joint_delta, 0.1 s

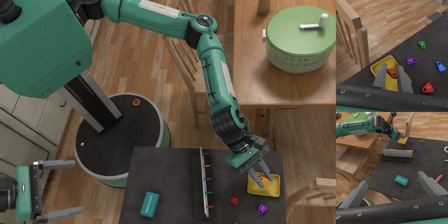R joints 60 32 -27 104 -94 88 -16, 618 -122 285, 24 74 -62, 95 -32 0, 110. L joints 65 36 -65 73 41 -53 -142, 857 278 45, 73 -4 -68, -5 -100 0, 22. Torso joints 549. Camera 994 66 885, -52 15 -84, 59 77 -23

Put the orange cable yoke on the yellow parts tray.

L501498498496498501496492
